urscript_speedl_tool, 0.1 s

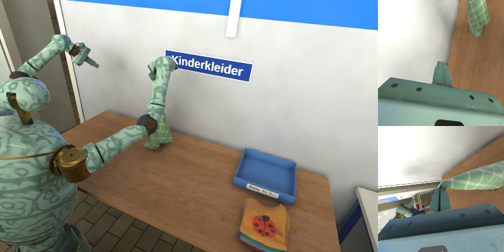R -174 385 1150, -39 55 74, 56 78 -29, 2. L -536 385 1308, 67 66 34, -30 66 -69, 0. Base. Camera 1665, 3 51 86, 100 -6 0

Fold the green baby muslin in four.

speedl(in_tool([0.000, 0.000, 0.000, 0.00, 0.00, 0.00]), a=5) # right
rq_move(251) # right
speedl(in_tool([0.000, 0.000, 0.000, 0.00, 0.00, 0.00]), a=5) # left
rq_move(255) # left
set_base([0.000, 0.000, 0.00])
